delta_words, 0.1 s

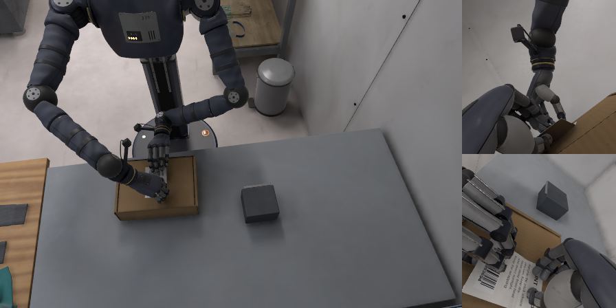R -238 1097 468, 0 100 0, 99 0 -11, 19, tips 15 31 124, 21 65 125, 4 65 125, -13 66 121, -28 69 109. L -246 1081 548, 7 42 -91, 5 90 42, 16, tips 16 -30 124, 21 -60 125, 4 -61 126, -12 -61 121, -27 -63 110. Base. Camera 1196, 2 87 49, 100 -3 0

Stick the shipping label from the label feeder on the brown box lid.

R down 4 tipaway 0 close 1t500500500i500499500m500500500r500500500l500500500 L up 2 open 1t498501500i500500500m500500500r500500500l500500500 B500500500
